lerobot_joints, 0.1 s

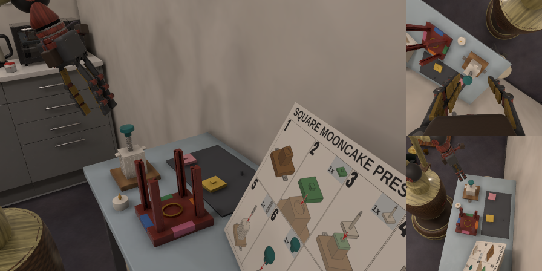R joints -9 -36 18 118 -1 62 141, 368 48 221, 30 3 -95, -72 66 -21, 70. Torso joints 63. Camera 422 -817 486, 22 89 -41, 96 -27 -7
{"j1.pos": -8.7, "j2.pos": -35.5, "j3.pos": 18.2, "j4.pos": 118.0, "j5.pos": -1.2, "j6.pos": 61.8, "j7.pos": 140.5, "grip.pos": 53, "t1.pos": 62.6}

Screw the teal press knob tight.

{"j1.pos": -8.2, "j2.pos": -39.3, "j3.pos": 17.7, "j4.pos": 120.5, "j5.pos": -0.4, "j6.pos": 60.4, "j7.pos": 135.9, "grip.pos": 53, "t1.pos": 62.6}
